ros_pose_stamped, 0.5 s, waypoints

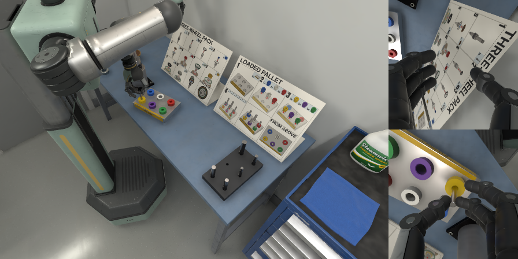R 235 80 897, 8 -3 -100, -98 19 -9, 4, tips 0 -12 146, 23 25 146, 0 10 143, -23 25 146. L 475 311 1125, -1 -1 -100, 63 78 -1, 50, tips 0 34 145, 23 -33 146, 0 -33 146, -23 -33 147. Base. Camera 328 -810 1667, 13 61 -78, 98 -20 0
right_pose: {position: {x: 0.2345, y: 0.0801, z: 0.8971}, orientation: {x: -0.635, y: 0.772, z: -0.036, w: 0.024}}
right_gripper: {position: 0.0037}
right_thumb: {thumb_x: 0.0000, thumb_y: -0.0115, thumb_z: 0.1457}
right_index: {index_x: 0.0230, index_y: 0.0247, index_z: 0.1464}
right_middle: {middle_x: 0.0000, middle_y: 0.0099, middle_z: 0.1429}
right_ring: {ring_x: -0.0230, ring_y: 0.0246, ring_z: 0.1464}
left_pose: {position: {x: 0.4749, y: 0.3114, z: 1.1253}, orientation: {x: -0.335, y: -0.942, z: 0.005, w: 0.002}}
left_gripper: {position: 0.0500}
left_thumb: {thumb_x: 0.0000, thumb_y: 0.0344, thumb_z: 0.1448}
left_index: {index_x: 0.0230, index_y: -0.0329, index_z: 0.1464}
left_middle: {middle_x: 0.0000, middle_y: -0.0333, middle_z: 0.1462}
left_ring: {ring_x: -0.0230, ring_y: -0.0326, ring_z: 0.1465}
base: {forward: 0.0000, left: 0.0000, turn_left: 0.000}

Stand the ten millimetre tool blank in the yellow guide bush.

right_pose: {position: {x: 0.2343, y: 0.0803, z: 0.8849}, orientation: {x: -0.635, y: 0.772, z: -0.036, w: 0.024}}
right_gripper: {position: 0.0000}
right_thumb: {thumb_x: 0.0000, thumb_y: 0.0047, thumb_z: 0.1382}
right_index: {index_x: 0.0230, index_y: 0.0252, index_z: 0.1462}
right_middle: {middle_x: 0.0000, middle_y: -0.0081, middle_z: 0.1336}
right_ring: {ring_x: -0.0230, ring_y: 0.0251, ring_z: 0.1461}
left_pose: {position: {x: 0.4747, y: 0.3116, z: 1.1253}, orientation: {x: -0.335, y: -0.942, z: 0.005, w: 0.003}}
left_gripper: {position: 0.0494}
left_thumb: {thumb_x: 0.0000, thumb_y: 0.0341, thumb_z: 0.1448}
left_index: {index_x: 0.0230, index_y: -0.0321, index_z: 0.1461}
left_middle: {middle_x: 0.0000, middle_y: -0.0335, middle_z: 0.1461}
left_ring: {ring_x: -0.0230, ring_y: -0.0323, ring_z: 0.1465}
base: {forward: -0.0002, left: -0.0001, turn_left: 0.000}
